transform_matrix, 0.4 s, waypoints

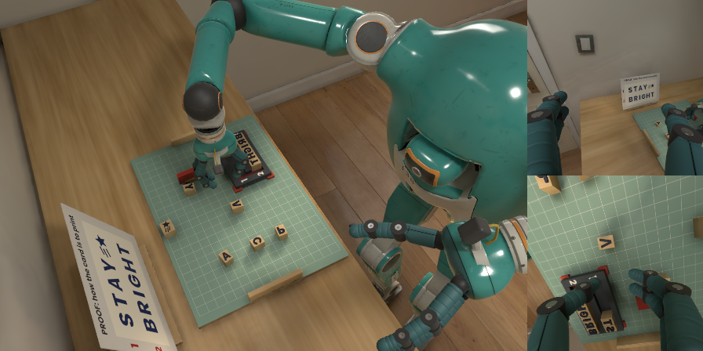R 427 -330 74, -6 0 -100, 88 -46 -6, 39, tips 0 -29 146, 12 27 146, -12 27 147. L 520 135 382, 77 -54 -35, -58 -82 0, 126, tips 0 75 145, 12 -74 147, -12 -74 147. Base. Camera 759 251 904, -38 -49 -78, -75 66 -5
right matrix: 0.462 0.885 -0.060 0.427 0.887 -0.462 0.004 -0.330 -0.024 -0.055 -0.998 0.074; gripper: 0.039; thumb: 0.000 -0.029 0.146; index: 0.012 0.027 0.146; middle: -0.012 0.027 0.147
left matrix: 0.283 -0.575 0.767 0.520 -0.200 -0.818 -0.539 0.135 0.938 -0.001 -0.347 0.382; gripper: 0.126; thumb: 0.000 0.075 0.145; index: 0.012 -0.074 0.147; middle: -0.012 -0.074 0.147
base: 0.000 0.000 0.000

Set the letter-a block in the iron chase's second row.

right matrix: 0.864 0.504 -0.024 0.502 0.504 -0.864 0.011 -0.236 -0.015 -0.021 -1.000 0.073; thumb: 0.000 -0.030 0.146
left matrix: 0.282 -0.576 0.767 0.519 -0.199 -0.817 -0.541 0.135 0.938 0.000 -0.346 0.382
